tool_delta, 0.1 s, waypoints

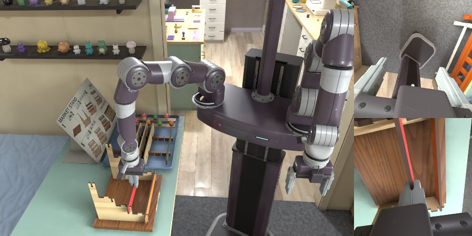R -209 937 841, 0 100 -1, 100 0 -10, 5. L 377 741 625, 0 100 0, -100 0 9, 94. Base. Camera 1054, -2 59 81, 100 4 0

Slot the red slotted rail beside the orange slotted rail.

R500500515500501500495 L501500500500500501500 B500500500
